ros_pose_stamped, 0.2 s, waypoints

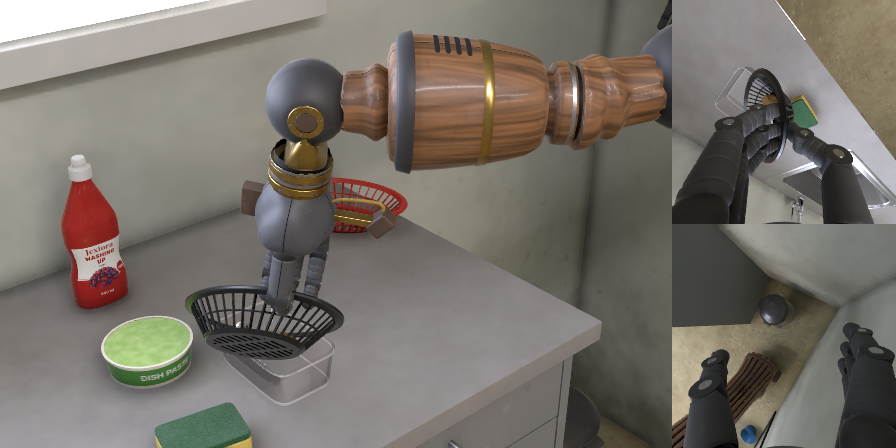R 693 -251 205, 16 36 -92, 50 -83 -24, 126, tips 0 -75 145, 23 74 147, 0 74 147, -23 74 147. L 395 864 197, 22 2 -98, -65 75 -13, 0, tips 0 8 143, 23 -10 147, 0 -7 146, -23 -9 147. Camera -279 1297 702, 71 -53 -47, -61 -79 -3
right_pose: {position: {x: 0.6934, y: -0.2507, z: 0.2048}, orientation: {x: -0.949, y: -0.245, z: -0.122, w: 0.156}}
right_gripper: {position: 0.1261}
right_thumb: {thumb_x: 0.0000, thumb_y: -0.0753, thumb_z: 0.1451}
right_index: {index_x: 0.0230, index_y: 0.0736, index_z: 0.1467}
right_middle: {middle_x: 0.0000, middle_y: 0.0736, middle_z: 0.1467}
right_ring: {ring_x: -0.0230, ring_y: 0.0736, ring_z: 0.1467}
left_pose: {position: {x: 0.3946, y: 0.8636, z: 0.1973}, orientation: {x: -0.351, y: 0.930, z: -0.031, w: 0.107}}
left_gripper: {position: 0.0000}
left_thumb: {thumb_x: 0.0000, thumb_y: 0.0083, thumb_z: 0.1433}
left_index: {index_x: 0.0230, index_y: -0.0105, index_z: 0.1472}
left_middle: {middle_x: 0.0000, middle_y: -0.0067, middle_z: 0.1461}
left_ring: {ring_x: -0.0230, ring_y: -0.0088, ring_z: 0.1470}

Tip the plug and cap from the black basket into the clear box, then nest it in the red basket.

right_pose: {position: {x: 0.6936, y: -0.2509, z: 0.2047}, orientation: {x: -0.949, y: -0.245, z: -0.122, w: 0.157}}
left_pose: {position: {x: 0.4116, y: 0.8633, z: 0.2037}, orientation: {x: -0.332, y: 0.938, z: 0.044, w: 0.091}}
left_thumb: {thumb_x: 0.0000, thumb_y: -0.0158, thumb_z: 0.1293}
left_index: {index_x: 0.0230, index_y: 0.0092, index_z: 0.1374}
left_middle: {middle_x: 0.0000, middle_y: 0.0082, middle_z: 0.1382}
left_ring: {ring_x: -0.0230, ring_y: 0.0101, ring_z: 0.1371}
